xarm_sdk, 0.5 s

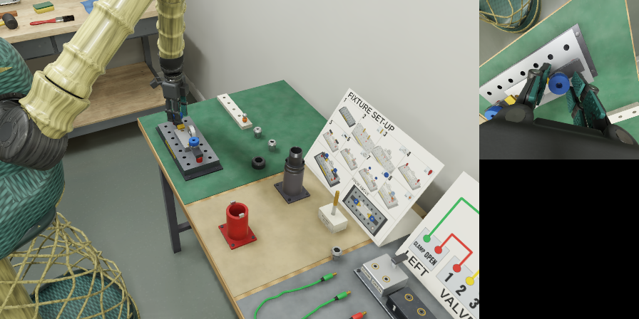R 635 -60 951, -1 0 -100, 93 36 -1, 41. Camera -216 -1115 1894, 57 50 -66, 66 -75 0
arm.set_servo_cartesian([635.3, -60.2, 950.7, -179.4, 0.1, 110.9])
arm.set_gripper_position(308)

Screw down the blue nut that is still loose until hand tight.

arm.set_servo_cartesian([635.2, -60.6, 950.3, -179.6, -0.5, 171.6])
